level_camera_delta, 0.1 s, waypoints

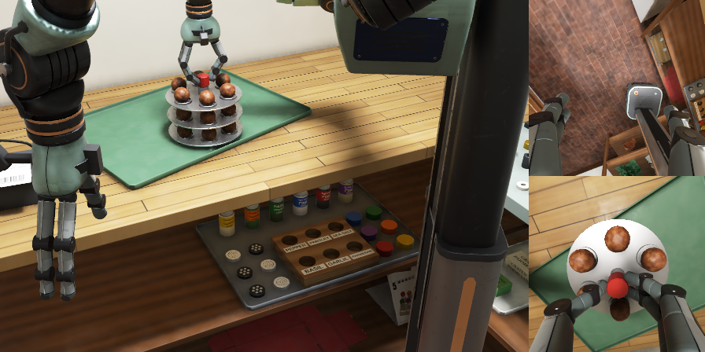R -148 604 1436, 0 100 0, -97 0 -25, 21, tips 0 -20 145, 12 18 146, -12 19 146. L -220 467 608, 0 100 0, 9 0 100, 126, tips 0 75 145, 12 -74 147, -12 -74 147. Base. Camera 1620, 0 52 85, 100 1 0

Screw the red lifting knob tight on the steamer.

R500500500500534500486t500511496i500491497m500490497 L501500500500500500500 B500500500
